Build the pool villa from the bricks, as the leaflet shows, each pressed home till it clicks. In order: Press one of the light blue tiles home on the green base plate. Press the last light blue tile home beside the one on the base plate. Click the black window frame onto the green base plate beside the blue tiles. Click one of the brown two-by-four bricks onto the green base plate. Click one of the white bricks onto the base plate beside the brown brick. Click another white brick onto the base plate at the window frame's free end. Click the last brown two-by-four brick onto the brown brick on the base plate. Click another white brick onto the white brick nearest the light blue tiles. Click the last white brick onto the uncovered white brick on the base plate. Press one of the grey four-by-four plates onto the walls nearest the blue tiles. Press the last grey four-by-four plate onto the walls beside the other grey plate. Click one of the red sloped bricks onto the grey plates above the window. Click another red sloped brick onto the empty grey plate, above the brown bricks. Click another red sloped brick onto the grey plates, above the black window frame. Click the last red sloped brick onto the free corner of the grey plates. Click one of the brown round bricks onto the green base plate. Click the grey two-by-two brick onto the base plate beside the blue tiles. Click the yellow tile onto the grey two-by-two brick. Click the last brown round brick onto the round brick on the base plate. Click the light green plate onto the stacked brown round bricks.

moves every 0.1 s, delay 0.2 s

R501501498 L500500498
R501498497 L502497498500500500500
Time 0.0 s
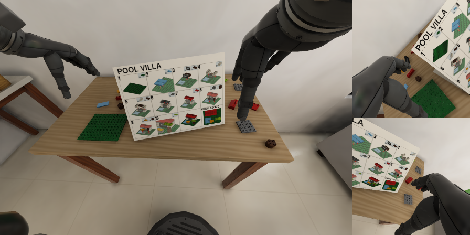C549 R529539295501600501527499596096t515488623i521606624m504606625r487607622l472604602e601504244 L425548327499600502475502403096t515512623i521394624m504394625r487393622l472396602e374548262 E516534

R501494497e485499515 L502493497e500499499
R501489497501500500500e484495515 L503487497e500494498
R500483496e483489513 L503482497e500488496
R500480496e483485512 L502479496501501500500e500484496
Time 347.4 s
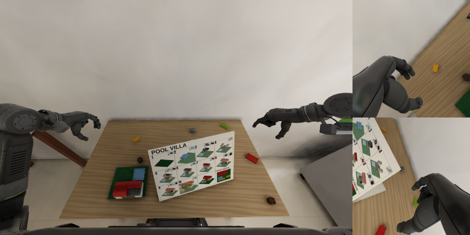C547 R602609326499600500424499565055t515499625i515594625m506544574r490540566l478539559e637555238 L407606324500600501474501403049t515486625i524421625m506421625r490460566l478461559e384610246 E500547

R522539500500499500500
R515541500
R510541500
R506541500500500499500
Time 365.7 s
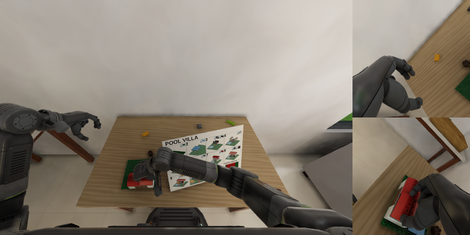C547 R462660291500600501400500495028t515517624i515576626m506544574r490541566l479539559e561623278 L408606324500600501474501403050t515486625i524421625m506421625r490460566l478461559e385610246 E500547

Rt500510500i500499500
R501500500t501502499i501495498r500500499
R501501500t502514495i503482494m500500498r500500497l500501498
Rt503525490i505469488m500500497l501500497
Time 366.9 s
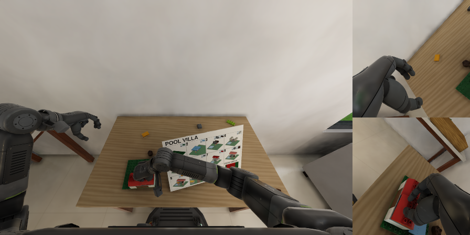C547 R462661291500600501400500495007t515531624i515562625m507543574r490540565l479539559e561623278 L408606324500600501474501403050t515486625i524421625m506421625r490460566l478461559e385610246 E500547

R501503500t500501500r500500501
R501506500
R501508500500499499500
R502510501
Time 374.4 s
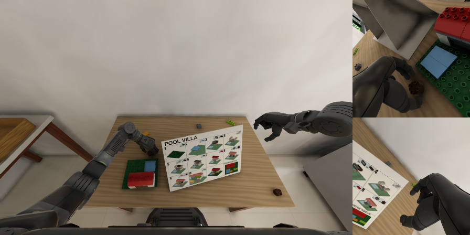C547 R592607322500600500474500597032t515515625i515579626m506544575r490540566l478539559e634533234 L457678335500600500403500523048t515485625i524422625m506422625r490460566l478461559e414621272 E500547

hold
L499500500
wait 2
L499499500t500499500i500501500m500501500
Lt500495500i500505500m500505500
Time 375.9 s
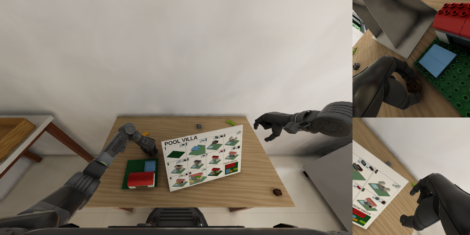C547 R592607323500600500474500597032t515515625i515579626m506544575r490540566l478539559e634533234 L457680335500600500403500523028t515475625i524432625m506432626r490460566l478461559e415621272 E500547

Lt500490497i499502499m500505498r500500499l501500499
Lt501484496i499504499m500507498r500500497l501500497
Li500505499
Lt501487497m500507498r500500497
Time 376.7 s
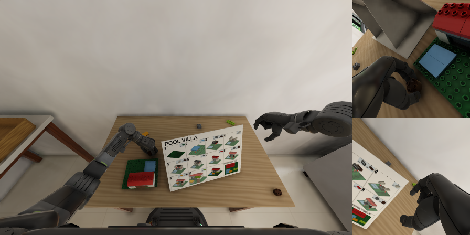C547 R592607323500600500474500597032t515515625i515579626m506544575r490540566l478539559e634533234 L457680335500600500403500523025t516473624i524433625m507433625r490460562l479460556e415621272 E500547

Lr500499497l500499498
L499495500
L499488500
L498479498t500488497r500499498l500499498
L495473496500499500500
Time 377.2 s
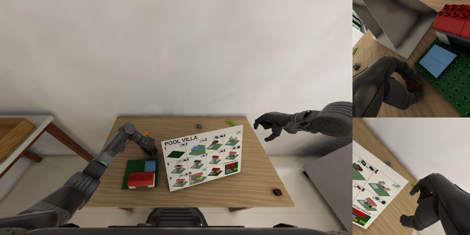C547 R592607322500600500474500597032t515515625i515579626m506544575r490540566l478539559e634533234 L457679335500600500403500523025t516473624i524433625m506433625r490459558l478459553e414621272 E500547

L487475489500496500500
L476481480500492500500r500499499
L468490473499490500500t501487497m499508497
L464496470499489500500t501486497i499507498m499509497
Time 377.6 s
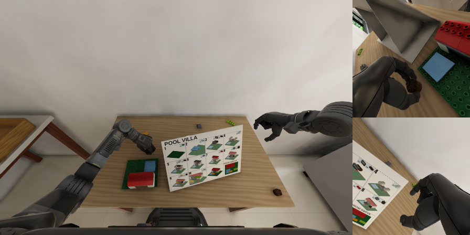C547 R592607322500600500474500597032t515515625i515579626m506544575r490540566l478539559e634533234 L454669332500600500402500520025t515473624i524433625m506433625r490458557l478458551e409620269 E500547

L463501469500489500500t501485497
L465504470500489499500t501486497i500506498m500508498
L471509476500491500500t501485496
L480514483500493500500t501483495i499507498m500509497
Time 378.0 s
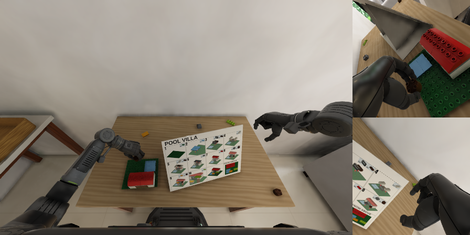C547 R592607323500600500474500597032t515515625i515579626m506544575r490540566l478539559e634533234 L439668320500600500400500504025t515473625i523433625m506434625r490458556l478458551e398620253 E500547

L489516491
L495514497t501488497i499505499m500507497r499499499
L498509500
hold
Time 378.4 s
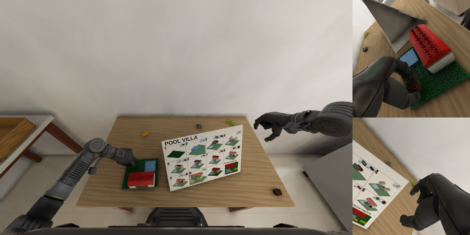C547 R592607323500600500474500597032t515515625i515579626m506544575r490540566l478539559e634533235 L432673314500600501400501495024t515473624i524433625m506433626r490457556l478458551e393619242 E500547

L500501500t500488497
hold
hold
hold
L500503501500499500500
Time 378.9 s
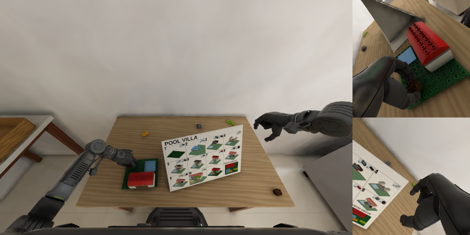C547 R592607323500600500474500597032t515515625i515579626m506544575r490540566l478539559e634533234 L432675314500600500400500496025t515473625i524433625m506433625r489457556l478458551e393619242 E500547

L500507501
L500508500
L500505500
hold
hold
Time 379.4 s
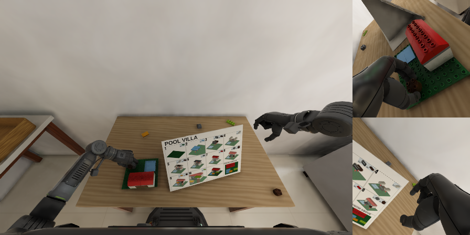C547 R592607323500600500474500597032t515515625i515579626m506544575r490540566l478539559e634533234 L432677314500600500400500495025t515473624i524433625m506433625r489457556l478458551e394620242 E500547

Lt500490498i499504499m500505499
Lt500497500i500501500m500502500
Lt500501500i500499500m500499500
Lt500501500i500498500m500499500
Lt500501500i500498500m500498500
Lt500502500i500497500m500497500
Lt500505500i500496500m500495500r500501501l500501501
Li500497500r500501502l500500503
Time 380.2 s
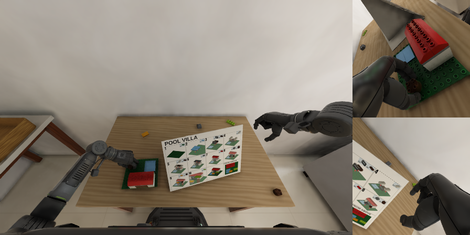C547 R592607323500600500474500597032t515515625i515579626m506544575r490540566l478539559e634533234 L432678314500600500400500495029t515475625i524431625m506431626r489457556l478458551e394620242 E500547

L500499501t500503499r500502506l500501504
Lr500501504l501503504
Lr500501507l501502505
L499498500
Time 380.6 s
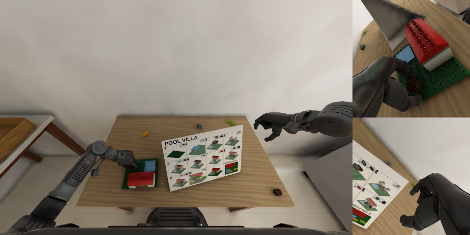C547 R592607323500600500474500597032t515515625i515579626m506544575r490540566l478539559e634533234 L432678314500600500400500495037t515480624i524427625m506427626r490459560l478459554e394620242 E500547

L499496500t500499500r500501504
L499491500r500500502l501500502
L500487500
L500487501
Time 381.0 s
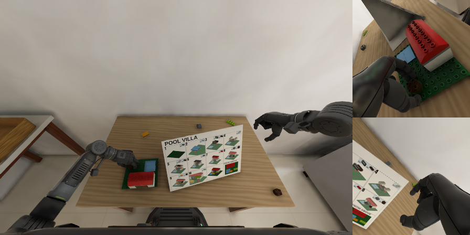C547 R592607323500600500474500597032t515515625i515579626m506544575r490540566l478539559e634533234 L432677314500600500400500495037t515479624i524427625m506427626r490460565l478461558e394620242 E500547

L498491501
L494492501499499504500
L490493500499499508500
L488493499499499510500e495496501
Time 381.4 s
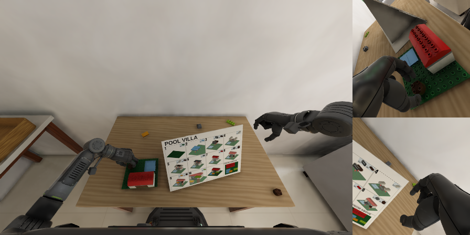C547 R592607323500600500474500597032t515515625i515579626m506544575r490540566l478539559e634533234 L432672314500600500400500495037t515479624i524427625m506427626r490459566l479461560e392618242 E500547

L488495499499499509500
L492501500
L496508500500500502500
L499511500
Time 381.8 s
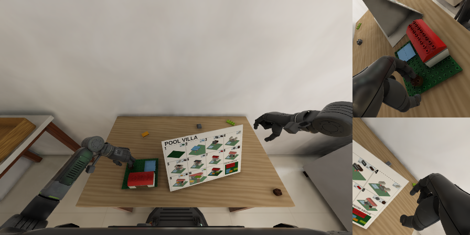C547 R592607323500600500474500597032t515515625i515579626m506544575r490540566l478539559e634533234 L426670313487599499401487493037t515479624i524427625m506427626r490459566l479461560e390617242 E500547

L500510500500500501500
L499510500
L498512499
L497512499499500502500
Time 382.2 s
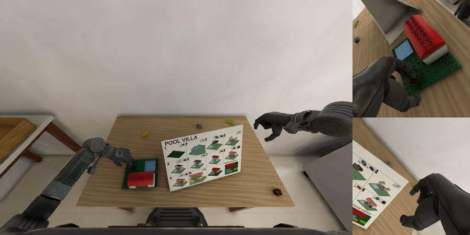C547 R592606323500600500474500597032t515515625i515579626m506544575r490540566l478539559e634533234 L426673314486599499401486493036t515479624i524428625m506428625r490459566l479461560e391617242 E500547

L496512500i500496501
L496513500
Li500494502m501496503
L495513500m500495503
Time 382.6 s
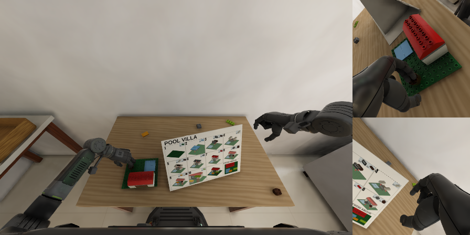C547 R592607323500600500474500597032t515515625i515579626m506544575r490540566l478539559e634533235 L426674314486599500401486493033t515479624i524431624m506430623r490459566l479461560e390617243 E500547

Li500492502m500494504
L496508499m500494504
L497502499499500502500i500491501m500494504
L498493500499500499500i500491501m500494504
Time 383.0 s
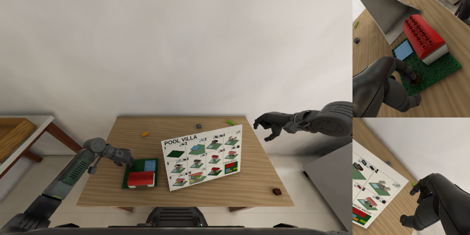C547 R592607323500600500474500597032t515515625i515579626m506544575r490540566l478539559e634533236 L426674314487599500401487493034t515479624i524431625m506429624r490459566l479461560e391617243 E500547

L499483500500500496500i500493500
L499474500500500494500i500498500m500498501
L499472499500500494500i500504499m500503498
L499472500500500494500i500505499
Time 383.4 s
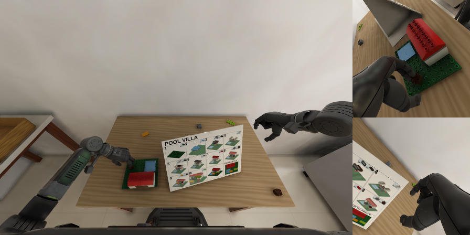C547 R592606323500600500474500597032t515515625i515579626m506544575r490540566l478539559e634533234 L426669313491600499401491494041t515479624i524422626m506423628r490459566l479461560e390616241 E500547

L499474500500500494500m500503498
L499484501500500496500i500502500
L499494501
hold
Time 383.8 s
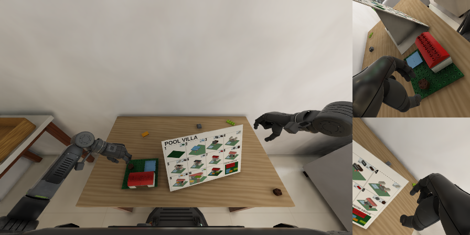C547 R592606323500600500474500597032t515515625i515579626m506544575r490540566l478539559e634533234 L426658313499600500400499494037t515479624i523426625m506427626r490459566l479461560e387613241 E500547

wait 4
L500501501
hold
hold
hold
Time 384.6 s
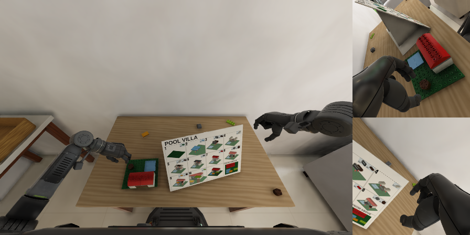C547 R592606323500600500474500597032t515515625i515579626m506544575r490540566l478539559e634533234 L426658313500600500400500494037t515479624i523427625m506427626r490459566l479461560e386613241 E500547

Le496496500
Le485484502
L500499501e477473505
Le476469506
Le478470507
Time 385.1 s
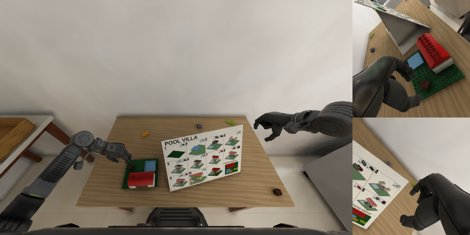C547 R592606323500600500474500597032t515515625i515579626m506544575r490540566l478539559e634533234 L426658314499600500400499494037t515479624i523427625m506427626r490459566l479461560e384610242 E500547

Le481471508
Le484472509
L500499500e487473509
Le489476509
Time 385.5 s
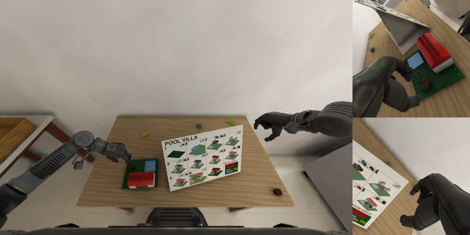C547 R592606323500600500474500597032t515515625i515579626m506544575r490540566l478539559e634533234 L426658313499600500400499494037t515479624i523427625m506427626r490459566l479461560e375598245 E500547

Le491477509
Le493479509
Le494480509
Le495482509
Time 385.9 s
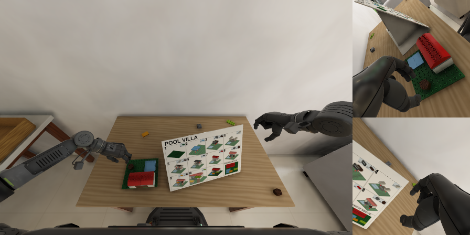C547 R592607323500600500474500597032t515515625i515579626m506544575r490540566l478539559e634533234 L426658313500600500400500494037t515479624i523427625m506427626r490459566l479461560e370588249 E500547

Le496483508
Le497484508
Le498486508
Le498486508
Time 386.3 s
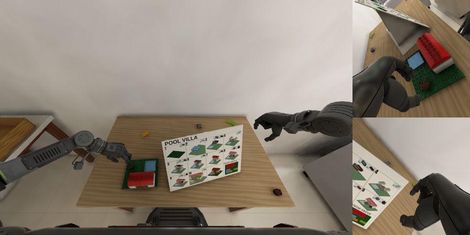C547 R592607323500600500474500597032t515515625i515579626m506544575r490540566l478539559e634533234 L426658313500600500400500494037t515479624i523427625m506427626r490459566l479461560e368580253 E500547

hold
hold
hold
B502499498
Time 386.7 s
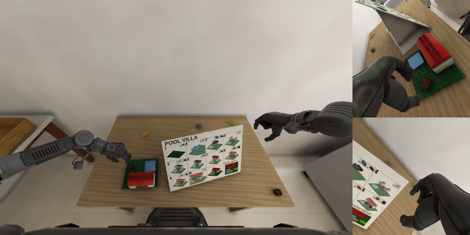C547 R592606323500600500474500597032t515515625i515579626m506544575r490540566l478539559e634533234 L426658313500600500400500493037t515479624i523427625m506427626r490459566l479461560e368575256 E500547

B510494488
L500500501 B523485474
B535476460
B544470450
B548467445
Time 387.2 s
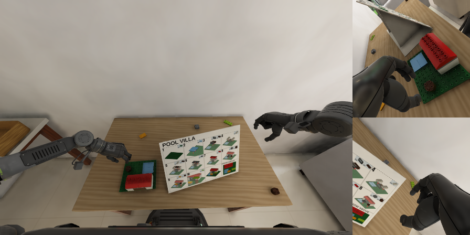C547 R593605323501600501474499597032t515515625i515579626m506544575r490540566l478539559e636533237 L427658315500600500400500494037t515479624i523427625m506427626r490459566l479461560e369575259 E500547

R502500502500500501500 B548468447
B542472453
R498497495 B532479463
B520487476
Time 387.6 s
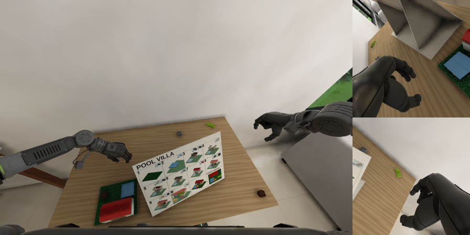C548 R592607322500600500474500597032t515515625i515579626m506544575r490540566l478539559e634533233 L426658313500600499400500494037t515479624i523427625m506427626r490459566l479461560e367575255 E500547

hold
hold
hold
hold
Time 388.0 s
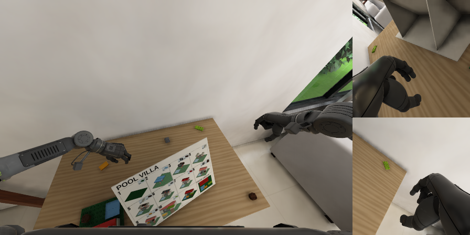C548 R591607321499600500474500597032t515515625i515579626m506544575r490540566l478539559e633532232 L425658312499600499400499494037t515479624i523427625m506427626r490459566l479461560e366574254 E500547

hold
hold
hold
hold
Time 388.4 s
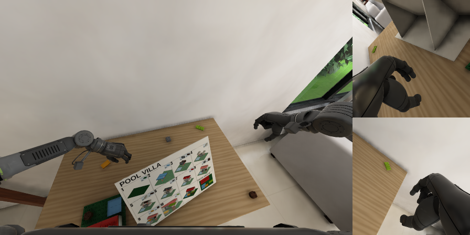C547 R592606323500600500474499597032t515515625i515579626m506544575r490540566l478539559e635533235 L426658314500600500400500494037t515479624i523427625m506427626r490459566l479461560e368575257 E500547

hold
L501490501500498500500t500502501i500498500m500499500
L505482504500495500500t500506501i500495500m500495500
L511482510500490500500
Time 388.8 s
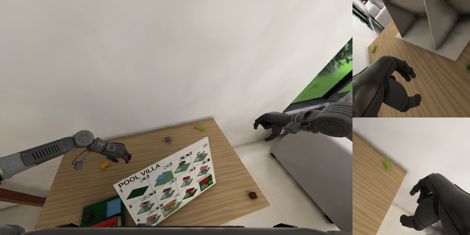C547 R592607323499600500474500597032t515515625i515579626m506544575r490540566l478539559e634533234 L426658313500600500400500494037t515479624i523427625m506427626r490459566l479461560e367575256 E500547

L517488514500485500500t500504500
L520494516500482500500
L520498517500481500500
L520500517500481500500
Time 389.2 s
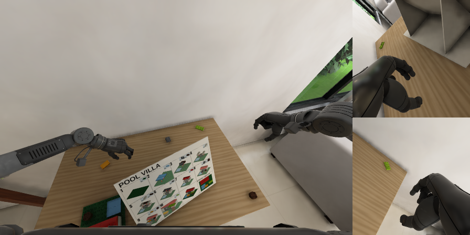C547 R592607323500600500474500597032t515515625i515579626m506544575r490540566l478539559e634533234 L430651317500600500402500480047t515484625i524422625m506422626r490459566l479461560e367573257 E500547

L519500517500481500500
L520499516500481499500
L520499516500481499500
L520499516500481500500
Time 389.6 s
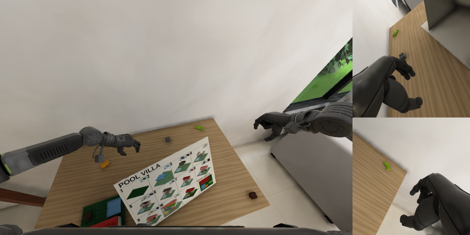C547 R592607323500600500474500597032t515515625i515579626m506544575r490540566l478539559e634533234 L439651324499600499411499455048t515485625i523422625m506422626r490459566l479461560e369576261 E500547

L520499516500481500500
L520499517500481500500
L519500517501481500500
L519500517501481500500e516516516
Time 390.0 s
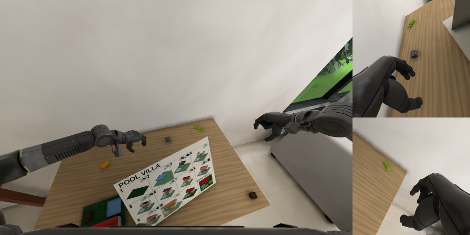C547 R592607323500600500474500597032t515515625i515579626m506544575r490540566l478539559e634533234 L447651331500600499427499432048t515485625i523422625m506422626r490459566l479461560e373580266 E500547

L519499516500481500500
L520499517500481500500
L520500516500481500500
L519499516501481500500
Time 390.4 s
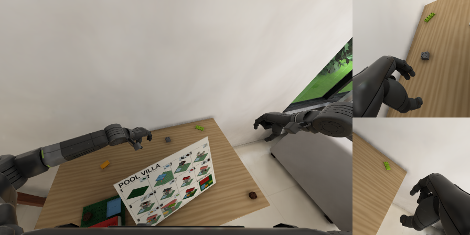C547 R592607323500600500474500597032t515515625i515579626m506544575r490540566l478539559e634533234 L456651338500600500447500415048t515485625i523422625m506422626r490459566l479461560e379587273 E500547

L519499516501481500500
L519500516500481500500
L519500517500482500500
L519499517500482500500
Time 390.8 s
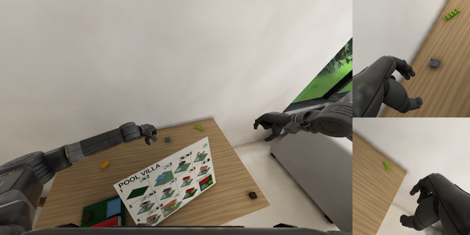C547 R592607323499600500474500597032t515515625i515579626m506544575r490540566l478539559e634533234 L464651345500600500473500404048t515485625i523422625m506422626r490459566l479461560e390596279 E500547

L520499516500482500500
L519500516500482501500
L519501516500481501500e537507518
L519504516500481500500e537506516
